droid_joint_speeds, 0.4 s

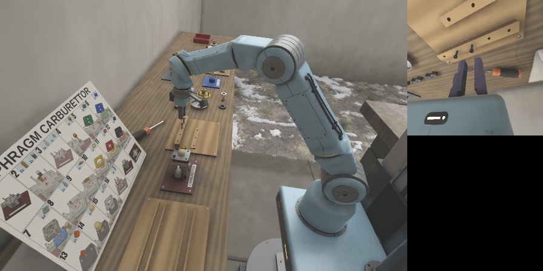R joints 12 36 -16 81 -11 76 -41, 593 -213 91, 0 0 -100, 18 98 0, 15. Torso joints 431. Camera 451 539 579, 5 -80 -60, -99 -13 8

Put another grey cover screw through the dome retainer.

[0.01, 0.02, 0.01, 0.03, 0.03, -0.06, 0.01, 0.79, 0.000]
